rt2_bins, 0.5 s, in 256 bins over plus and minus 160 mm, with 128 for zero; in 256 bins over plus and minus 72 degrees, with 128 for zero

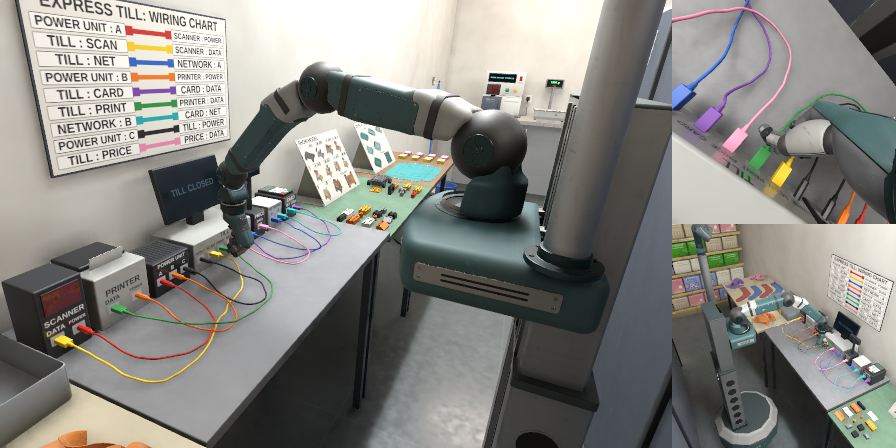R 695 -138 842, 61 -1 -79, -79 1 -61, 0, tips 53 53 113, 20 44 117, 5 37 70. Base. Camera 21 709 1343, 36 -86 -36, -91 -40 5

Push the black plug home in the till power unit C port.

0 107 133 159 128 128 130 255 128 128 128 129 129 129 128 128 128 128 128 128
